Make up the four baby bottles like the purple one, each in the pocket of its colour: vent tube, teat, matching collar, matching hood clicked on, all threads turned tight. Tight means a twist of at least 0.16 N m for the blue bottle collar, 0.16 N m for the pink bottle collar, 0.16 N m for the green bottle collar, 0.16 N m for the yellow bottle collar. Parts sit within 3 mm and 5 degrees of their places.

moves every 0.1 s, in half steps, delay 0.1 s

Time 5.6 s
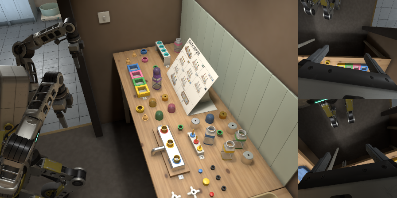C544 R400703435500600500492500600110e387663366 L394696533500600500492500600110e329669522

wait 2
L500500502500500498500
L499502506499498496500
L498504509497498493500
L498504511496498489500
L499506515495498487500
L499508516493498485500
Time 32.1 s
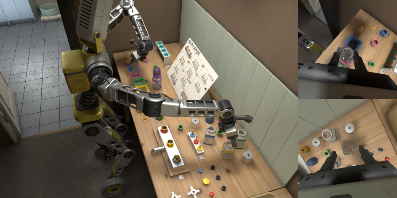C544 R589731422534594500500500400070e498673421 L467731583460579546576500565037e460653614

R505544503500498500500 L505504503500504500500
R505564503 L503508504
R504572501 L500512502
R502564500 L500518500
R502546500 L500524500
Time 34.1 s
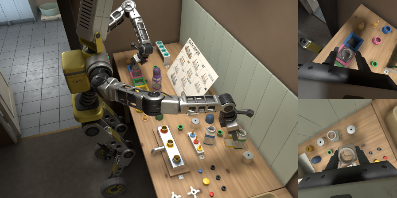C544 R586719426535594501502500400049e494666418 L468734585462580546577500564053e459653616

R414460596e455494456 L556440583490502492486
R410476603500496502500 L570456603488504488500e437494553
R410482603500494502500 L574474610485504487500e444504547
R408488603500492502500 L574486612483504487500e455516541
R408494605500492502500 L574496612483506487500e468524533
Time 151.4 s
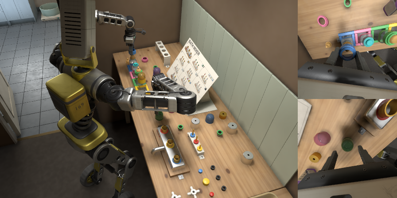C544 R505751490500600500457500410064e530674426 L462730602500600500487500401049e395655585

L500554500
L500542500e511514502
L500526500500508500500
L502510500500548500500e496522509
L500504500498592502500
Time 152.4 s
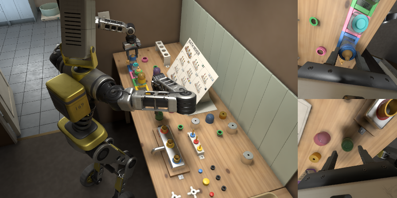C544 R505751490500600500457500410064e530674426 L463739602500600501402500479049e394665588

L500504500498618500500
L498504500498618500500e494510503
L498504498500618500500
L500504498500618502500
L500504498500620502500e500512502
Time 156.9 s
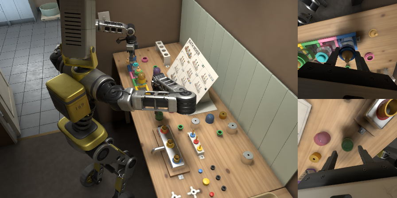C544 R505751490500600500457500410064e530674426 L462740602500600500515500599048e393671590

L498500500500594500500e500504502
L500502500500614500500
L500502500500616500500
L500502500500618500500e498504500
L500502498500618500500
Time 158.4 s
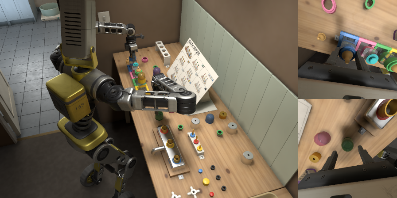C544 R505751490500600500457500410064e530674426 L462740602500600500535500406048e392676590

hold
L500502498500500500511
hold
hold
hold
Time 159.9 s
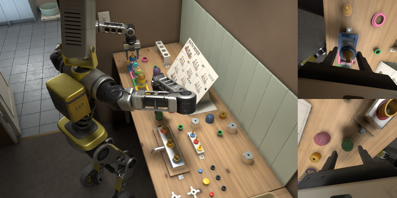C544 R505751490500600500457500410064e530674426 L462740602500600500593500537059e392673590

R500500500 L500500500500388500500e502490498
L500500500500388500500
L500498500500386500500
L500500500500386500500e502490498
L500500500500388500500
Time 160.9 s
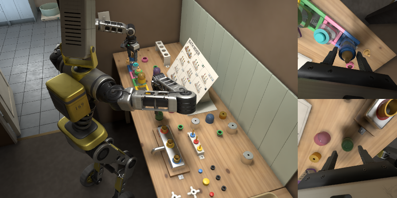C544 R505751490500600500457500410064e530674426 L462741602500600500421500562059e394668589

L500498500500388500500
L500500500500388500500
L500500500500388500500e503486495
L500500500500388500500
L500500500502388500500
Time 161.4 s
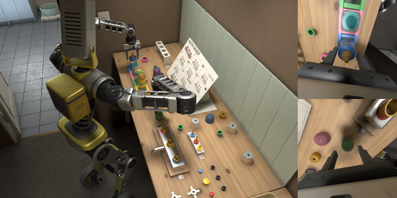C544 R505751490500600500457500410064e530674426 L462740602500600500407500463059e395665588

L500500500500388500500e505486495
L500500500500394500486
L500500500500434500500
L500500500500476500500
hold
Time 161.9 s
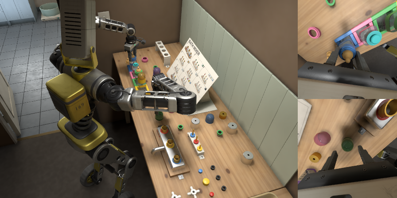C544 R505751490500600500457500410064e530674426 L462740602500600500455500411049e396663587

L500500500500508500495
L500502500500548500500
L500502500500590500500e496508503
L500502498500610500500
L500502498500612500500
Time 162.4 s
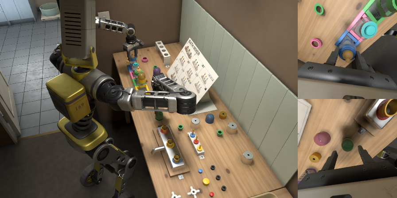C544 R505751490500600500457500410064e530674426 L462740602500600500415500448049e395665588

L500502500500612500500e497512505
L500502500498614500500
L500502500498614500500
L500502498498614500500e496510503
L500502498500614500500
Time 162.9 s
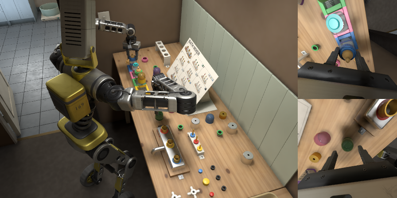C544 R505751490500600500457500410064e530674426 L462741602500600500413500549049e394668589

L500502498500614500500
L500502498498612500500e500510502
L500502500498612500500
L500502498500614500500e498508502
L500502498500614500500
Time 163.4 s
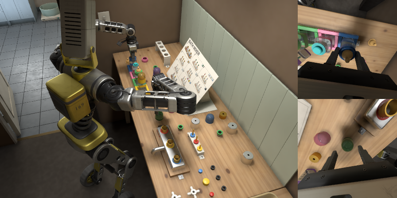C544 R505751490500600500457500410064e530674426 L463741602500600501500499600049e393671590

L500502498498614500500e500508502
L500502498498614500500
L500502498498614500500
L498502498498612500500e502506502
L498502498498612502500
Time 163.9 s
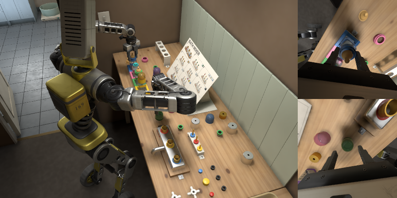C544 R505751490500600500457500410064e530674426 L463741602501600500587499550049e392673590

L498502498500614502500
L498502498498614502500e500506500
L498502500498614502500
L498502500500614500500
L498502500500606500500e496504501
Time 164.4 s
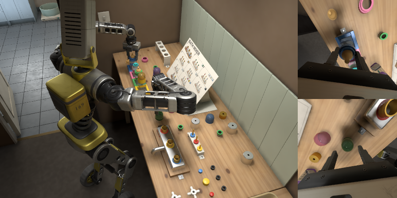C544 R505751490500600500457500410064e530674426 L463741602500600500587500450050e392675590

L500502500500570500500
L500502500500530500500
hold
hold
hold
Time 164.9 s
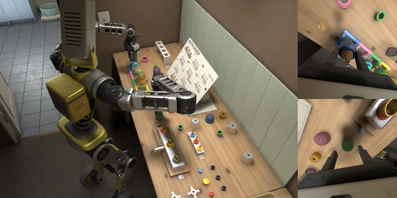C544 R505751490500600500457500410064e530674426 L462741602500600500567500426048e392675590

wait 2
L500500500500544500500
L500500500500580500500
L500500500500562500500
hold
L502500500500508500500
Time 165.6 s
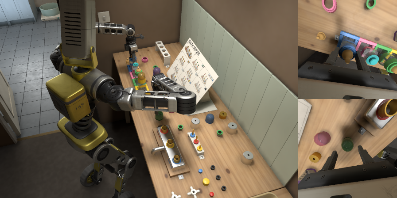C544 R505751490500600500457500410064e530674426 L462741602500600500535500406049e392676591

hold
hold
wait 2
R502516498
R502532498
R502548498
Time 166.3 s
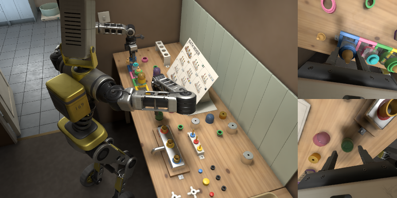C544 R505755490500600500457500410064e530675427 L462741602500600500535500406049e392676591

R502554498e504532509
R500546498
R500534500 L502500500500502500511
R500520500
R500508500500500500478
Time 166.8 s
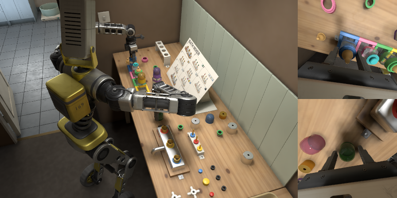C544 R505765489500600500457500410064e531681429 L463741602500600500534500406060e392676590

hold
R500500500
R500500500500500500493
L498498500
R500492500 L498488500
R500482500500500500505 L500474500e498482498
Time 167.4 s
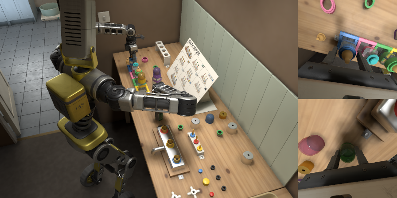C544 R505765489500600500457500410045e531681429 L462741602500600500534500406060e392676591

R500458500 L500448500e495470497
R500432500 L498426502500496500500e499464496
R497402507 L490406522498472502500e499462494
R493384516 L480404546495444507486e506462491
R488378531 L467440573493424507500e511476494
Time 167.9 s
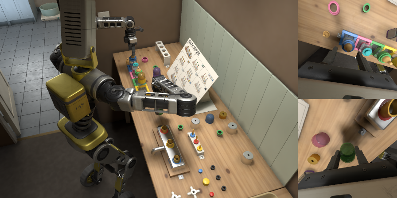C544 R505747490500600500457500410045e530673425 L461722605499600499547500412060e392667589

R480384545 L460488591491412508500
R474394564 L462536587491408508500
R467408582 L470570569489408508500
R459426595 L481596548489408504500
R455442604e479450614 L486608535490410502500
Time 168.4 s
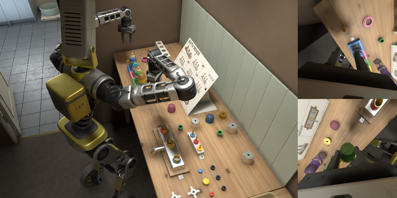C544 R499721504500600500457500410045e529662439 L453725624497599488594499467046e396671589

R452460611e469458616 L490602522492422501500
R451474615 L494590511494438499500
R449488618 L499568504496462499500
R449500620 L498544502498480500500e502516498
R451514617 L502522500500492500500
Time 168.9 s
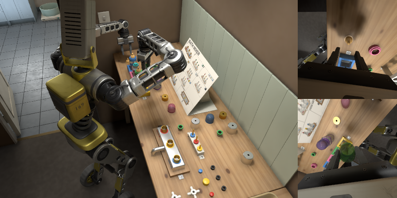C544 R485710537500600499457499410045e517652477 L450751630506598481595500532046e397686589

R454528613
R463544593 L500502500
R472554568
R485550541
R496540519
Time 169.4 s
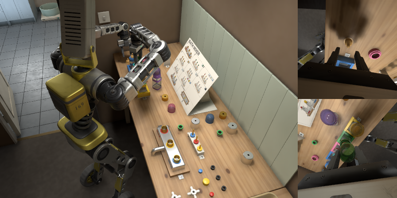C544 R474719561500600499457499410045e505658496 L450753630507598481594500534046e397686589

R501522504
R502510500
hold
hold
hold
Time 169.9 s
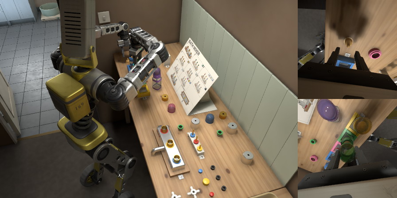C544 R474724563500600500457500410045e504661498 L450753630507598481594500533046e397686589

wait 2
R500514500
R500530500500500500490
R498540500
R498540502
R500532502
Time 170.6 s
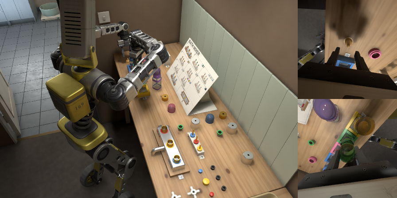C544 R474731563500600500457500410046e504665499 L450753630507598481594500533046e397686589

R500524500
R502520500
R500520500
R500526500
R500534500500500500500
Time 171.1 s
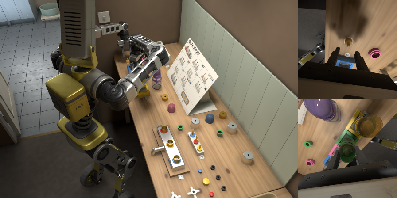C544 R474735563500600500457500410046e505667499 L450752630507598481594500533046e397686589

R500536500
hold
hold
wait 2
R500516500
R500502500
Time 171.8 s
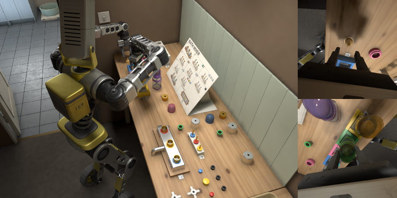C544 R474736563500600501457501410047e505667499 L450752629507598481594500533046e397686589

R500492500
R500486500
R500486500
hold
hold
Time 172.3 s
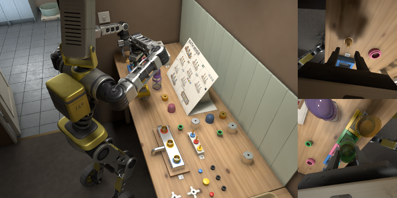C544 R474734563500600500457500410047e505666499 L450752630507598481594500533046e397686589

hold
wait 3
R500508500
R500514500
R500512500
R500506500500500500513
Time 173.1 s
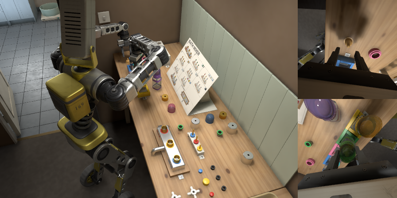C544 R474735563500600500457500410047e505667499 L450753630507598481594500533046e397686589

hold
hold
hold
R500498498 L500502500
R500488498 L500514500
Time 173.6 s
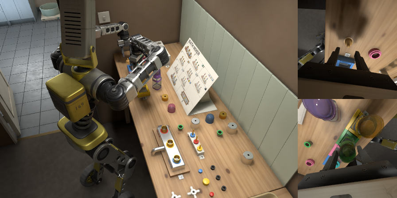C544 R474736563500600500457500410060e505667499 L450753630507598481594500533046e397686589

R500472500 L500530500
R500448502 L500544500
R500424498 L502552500
R501414475 L500544500
R507416450500500500504 L500532500
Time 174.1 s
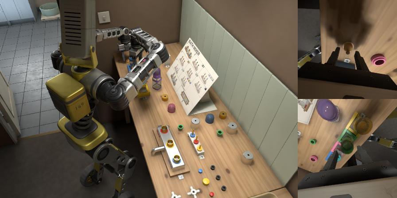C544 R474720561500600500457500410060e505659496 L450764630507598481594500533046e400693588

R516442415501504504500 L500518502
R525472387503508507500 L500508500500500500479
R537490375504510509500 L502502500
R545494375504510509500
R553498380504512509500 L500500500
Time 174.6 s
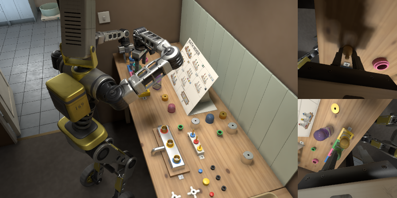C544 R482711533494600504451501413064e522654468 L451766630507598481594500533028e402695587

R561502384504514511500
R573504390505514513500 L500492500502500500497
R582506395506514511500e513546343 L500482500
R590508404506514511500e496550350 L500458500
R597510412507514513500 L500432500
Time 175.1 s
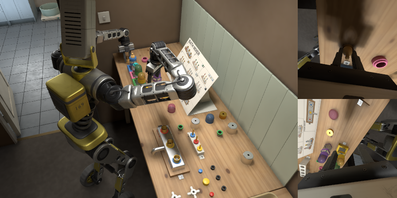C544 R499712506486598511441501419064e529662436 L450763630507598482594500533027e400693588

R607514423507516513500 L503402495500506500500e480442512
R613520432508516511500 L503384485498514500500e483430507
R617524441508516509500 L509378472498520500500
R621528451508516509500 L516382456500524500500
R625534462510514510500 L525398436500526500500
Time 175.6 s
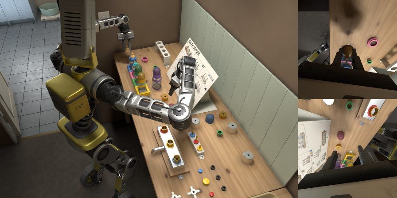C544 R532717487477595523429500430064e522677406 L453732624504598481598500520027e393675590

R627540472510514508500 L531416417498528500500
R625548482509514506500 L538442399498528500500e501462494
R621558491509514506500 L540466389498528500500
R614570499507512507500 L541494384500526500500
R602582503507512505500 L542520388500524500500
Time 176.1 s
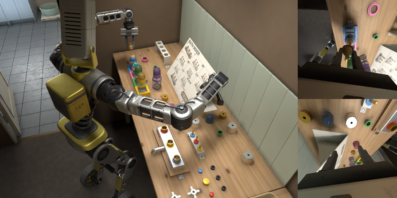C544 R564730482472590535421499438064e526679414 L462718597499598481600500494027e393667589

R578588505507510503500e525516567 L534544410498520500500e528508495
R552584506504508501500 L525558436498516500500
R529566505 L512554465
R513546504 L504542487498504500500
R504524501 L502522498
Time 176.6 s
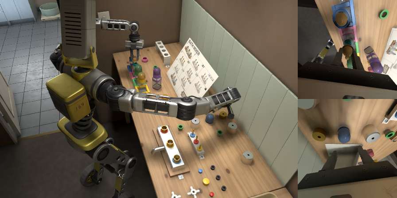C544 R577749483472588539418500443064e531684427 L468730582496598481598500482027e398671588

hold
R500502500 L500502500
hold
hold
hold
hold
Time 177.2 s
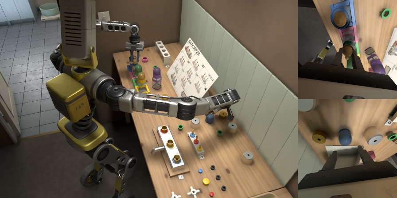C544 R577750483473588539418500443064e531684427 L468732582496598480598500482027e398672588

R502516500 L500508502
R504534497 L500518502
R502548500502500502500 L500522502
R502554500 L500520500
R500548500 L500514500
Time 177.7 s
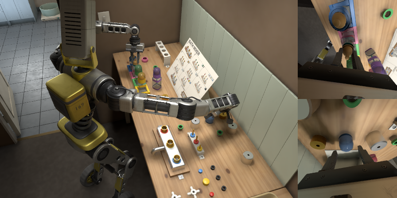C544 R577759483472587540418500443064e531689430 L468736582496598480598500482027e399674588

R500534500 L500510500
R500518500 L500506500
R500508500500500498478 L500504500500500500515
R500502500
hold
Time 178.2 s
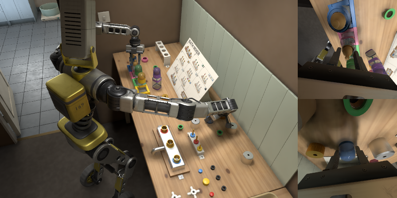C544 R577764483473588540418501443046e531691432 L468737582496598480598500482042e399674588

hold
L500498500
R500494500498502500495 L500486500
R500482500 L500470500
R500456500500500500500 L500444500502500500500e495470497
R496430501 L498418502e495454493
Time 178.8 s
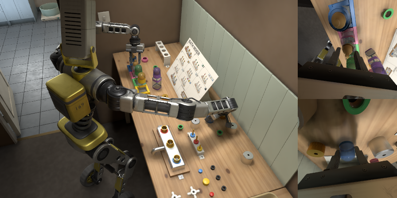C544 R577761483473588539417500444045e531688430 L468733582496598480598500482042e398671588

R478402502 L494392511504500499500
R458388504 L488376523508500499500
R435390510 L477374541510500498500
R416404516 L467386561510500498500e477448488
R401418523500498502500 L455408586512500498500e474458493
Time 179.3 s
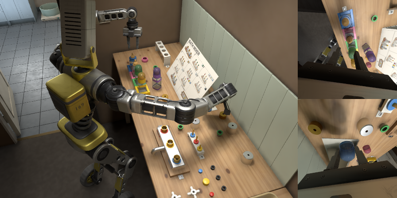C544 R566735485474588540417501444045e526679414 L464702589498599487598500482042e395657586

R392430531 L446430602512500498500e473474497
R385444540 L440458613512500498500e476490503
R385452546 L439480616512500498500e481498506
R384460555 L445498606510500500500e486504503
R385466561 L454510588508500500500
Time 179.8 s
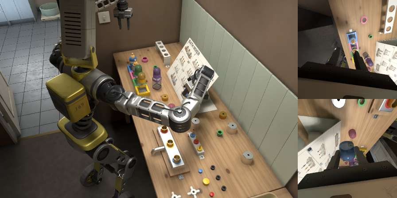C544 R537718494474588540418501443045e523677407 L449688617500600497598499482042e389654586

R388472566 L469520561
R389476572e520466553 L482524536504500499500
R393480579 L493518516
R398484585
R403488592
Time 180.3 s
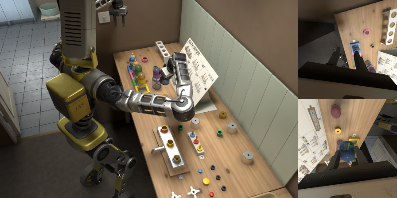C544 R507711514473588540418501443045e528669423 L443693629500600500598500482042e387657587

R407492597 L502500500
R412494602e499454624
R419496607e486454629
R426498612e467442628 L500500500
R430502615e449436628
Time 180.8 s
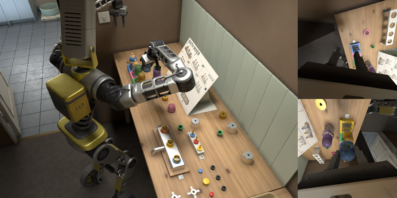C544 R484709540473588539418500443045e526656456 L443693629500600500598500482042e387657587

R437506620e440456625
R444510623
R451514625
R457514628
R463520629
